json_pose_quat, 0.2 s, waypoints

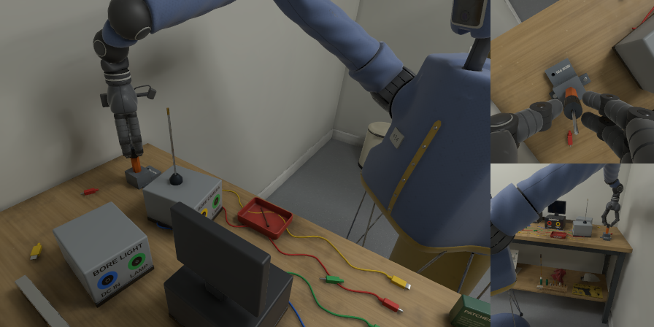R 919 -90 123, -2 5 -100, -24 97 6, 25, tips 0 -24 176, 15 23 178, -15 24 178. Base. Camera 715 666 552, -13 -83 -55, -99 13 3
{"arm": {"position": [0.919, -0.090, 0.123], "rotation": [0.007, 0.121, -0.992, -0.028], "gripper": 0.025, "thumb": [0.000, -0.024, 0.176], "index": [0.015, 0.023, 0.178], "middle": [-0.015, 0.024, 0.178]}, "base": [0.000, 0.000, 0.000]}

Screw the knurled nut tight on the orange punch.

{"arm": {"position": [0.921, -0.090, 0.124], "rotation": [0.013, 0.342, -0.939, -0.026], "gripper": 0.024, "middle": [-0.015, 0.023, 0.178]}}
